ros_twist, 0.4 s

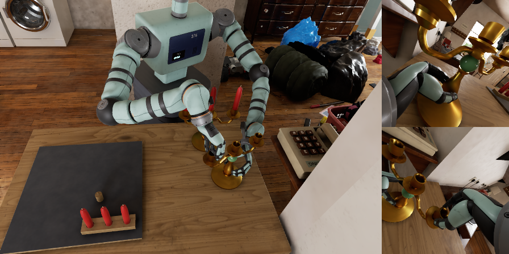R 566 -237 189, 4 -3 -100, 100 8 4, 19, tips 13 18 105, 12 61 106, 5 38 58. L 585 -137 53, -14 -95 -26, -99 15 1, 31, tips 13 -15 105, 18 -58 105, 4 -60 105. Base. Camera 884 -623 790, -53 47 -71, 61 79 7

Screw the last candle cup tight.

right_twist: {linear: {x: 0.000, y: 0.000, z: 0.000}, angular: {x: 0.00, y: 0.00, z: 0.00}}
right_gripper: {position: 0.007}
right_thumb: {thumb_x: -0.031, thumb_y: 0.024, thumb_z: -0.002}
right_index: {index_x: 0.030, index_y: -0.024, index_z: -0.002}
right_middle: {middle_x: 0.000, middle_y: 0.000, middle_z: 0.000}
left_twist: {linear: {x: 0.000, y: 0.000, z: 0.000}, angular: {x: 0.00, y: 0.00, z: 0.00}}
left_gripper: {position: 0.016}
left_thumb: {thumb_x: 0.000, thumb_y: 0.000, thumb_z: 0.000}
left_index: {index_x: 0.000, index_y: 0.000, index_z: 0.000}
left_middle: {middle_x: 0.000, middle_y: 0.000, middle_z: 0.000}
cmd_vel: {linear: {x: 0.000, y: 0.000}, angular: {z: 0.000}}
